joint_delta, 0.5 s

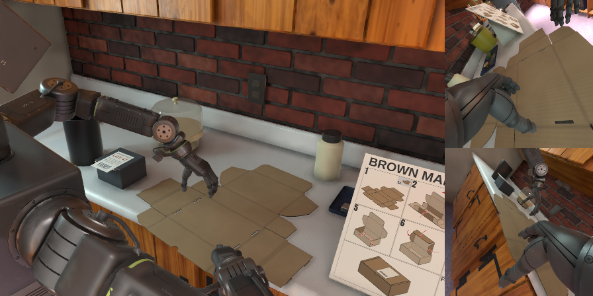R joints 47 80 -83 132 46 -14 16, 381 -169 930, 20 27 -94, 56 76 33, 81, tips 13 -11 103, 17 85 105, 3 89 106, -11 90 102, -24 88 86. L joints 92 37 -109 89 105 -37 -20, 556 79 962, -1 1 -100, -43 90 2, 69, tips 12 2 105, 17 -80 105, 3 -80 105, -10 -81 102, -23 -81 89. Torso joints 771. Base. Camera -91 -613 1589, 65 60 -46, 68 -74 0

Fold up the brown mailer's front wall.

R004325832460141582591500t500500500i500503499m500500500r500500500 L408427554382569474300501t500501500i500500500m500500500r500500500l500500500 T505 B500500500
